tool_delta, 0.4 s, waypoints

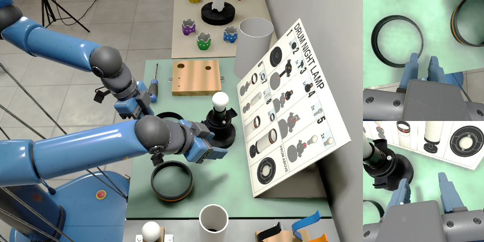R 55 637 424, 62 71 34, 48 0 -88, 50. L -122 661 518, 35 93 -12, -33 0 -94, 20. Base. Camera 1554, -4 78 62, 100 5 0

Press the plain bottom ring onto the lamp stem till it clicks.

R500500500 L498499557500501501500 B500500500
